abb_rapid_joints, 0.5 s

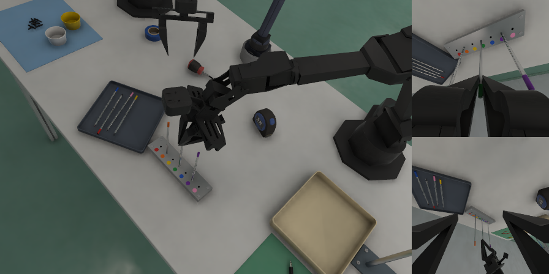R joints 62 3 104 -15 43 27, 311 -78 168, 40 37 -84, -68 74 0, 66. L joints 42 27 73 -7 52 14, 501 94 139, 42 -24 -88, 53 85 1, 3. Camera 785 295 713, -48 -25 -84, -63 77 14
T_ROB_R: MoveAbsJ [61.8,2.6,104.0,-15.0,43.2,27.3], vmax, fine, tool0;
T_ROB_R: g_MoveTo 65.9;
T_ROB_L: MoveAbsJ [42.5,26.7,73.3,-7.4,52.0,13.6], vmax, fine, tool0;
T_ROB_L: g_MoveTo 3.5;

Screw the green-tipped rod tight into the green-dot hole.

T_ROB_L: MoveAbsJ [33.7,31.3,65.7,22.6,63.5,-53.1], vmax, fine, tool0;
T_ROB_L: g_MoveTo 0.0;
